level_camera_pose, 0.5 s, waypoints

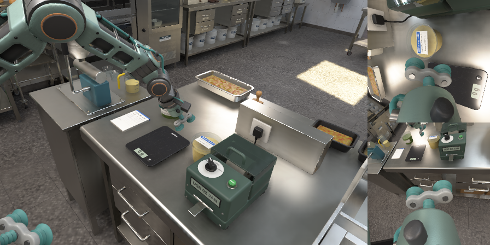R -205 341 220, 35 51 79, 90 6 -43, 40. L 26 497 723, 46 87 19, -79 49 -38, 40. Camera 685, 2 56 82, 100 -4 0
R449585305535551579590506457040 L506624431546587519421549462040

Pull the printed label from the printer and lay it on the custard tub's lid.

L506624431547586520422551463040
